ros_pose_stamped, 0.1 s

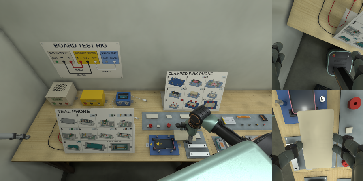R 304 -402 85, 0 0 -100, 93 -36 0, 54, tips 0 -36 145, 12 35 146, -12 35 146. L 466 407 310, 17 0 -98, 0 -100 0, 126, tips 0 75 145, 12 -74 147, -12 -74 147. Base. Head -20 49. Camera 126 -27 833, 62 -22 -76, -34 -94 0
right_pose: {position: {x: 0.3041, y: -0.4016, z: 0.0852}, orientation: {x: 0.825, y: 0.565, z: 0.001, w: 0.000}}
right_gripper: {position: 0.0539}
right_thumb: {thumb_x: 0.0000, thumb_y: -0.0361, thumb_z: 0.1451}
right_index: {index_x: 0.0115, index_y: 0.0350, index_z: 0.1460}
right_middle: {middle_x: -0.0115, middle_y: 0.0349, middle_z: 0.1464}
left_pose: {position: {x: 0.4662, y: 0.4074, z: 0.3096}, orientation: {x: 0.996, y: 0.000, z: 0.088, w: 0.000}}
left_gripper: {position: 0.1261}
left_thumb: {thumb_x: 0.0000, thumb_y: 0.0751, thumb_z: 0.1454}
left_index: {index_x: 0.0115, index_y: -0.0741, index_z: 0.1465}
left_middle: {middle_x: -0.0115, middle_y: -0.0741, middle_z: 0.1465}
base: {forward: 0.0000, left: 0.0000, turn_left: 0.000}
head: {pan: -0.347, tilt: 0.856}

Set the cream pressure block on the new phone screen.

right_pose: {position: {x: 0.3097, y: -0.3446, z: 0.0855}, orientation: {x: 0.822, y: 0.569, z: 0.001, w: 0.000}}
right_gripper: {position: 0.0393}
right_thumb: {thumb_x: 0.0000, thumb_y: -0.0217, thumb_z: 0.1422}
right_index: {index_x: 0.0115, index_y: 0.0249, index_z: 0.1443}
right_middle: {middle_x: -0.0115, middle_y: 0.0239, middle_z: 0.1445}
left_pose: {position: {x: 0.4662, y: 0.4074, z: 0.3095}, orientation: {x: 0.996, y: 0.000, z: 0.088, w: 0.001}}
base: {forward: 0.0000, left: -0.0002, turn_left: 0.000}
head: {pan: -0.345, tilt: 0.857}
